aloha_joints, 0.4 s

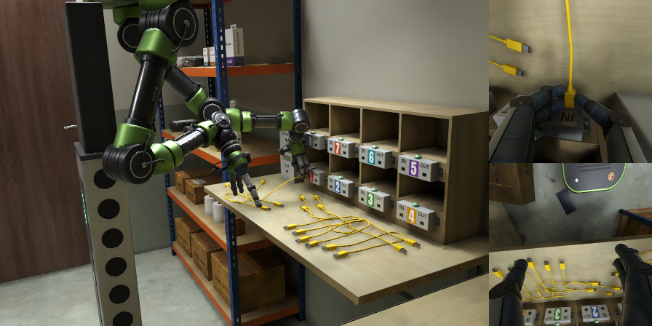R joints -28 -33 136 -43 -106 -68, 288 -214 985, 26 0 -97, 0 100 0, 126, tips 0 -75 146, 12 74 147, -12 74 147. L joints -17 36 51 -35 -89 -72, 674 92 928, 12 -11 -99, 6 99 -10, 12, tips 0 14 145, 12 -16 147, -12 -15 146. Torso joints 755. Base. Camera -244 -1393 1402, 40 89 -23, 91 -42 -5
[-0.300, 0.624, 0.887, -0.604, -1.561, -1.262, 0.09, 0.000, 0.014, 0.145, 0.012, -0.016, 0.147, -0.012, -0.015, 0.146, -0.480, -0.581, 2.374, -0.759, -1.851, -1.194, 1.00, 0.000, -0.075, 0.146, 0.012, 0.074, 0.147, -0.012, 0.074, 0.147, 0.755, 0.000, 0.000, 0.000]

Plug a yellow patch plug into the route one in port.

[-0.303, 0.590, 0.968, -0.604, -1.602, -1.279, 0.27, 0.000, 0.028, 0.145, 0.012, -0.029, 0.147, -0.012, -0.028, 0.146, -0.484, -0.584, 2.376, -0.761, -1.853, -1.190, 1.00, 0.000, -0.075, 0.146, 0.012, 0.074, 0.147, -0.012, 0.074, 0.147, 0.755, 0.000, 0.000, 0.000]
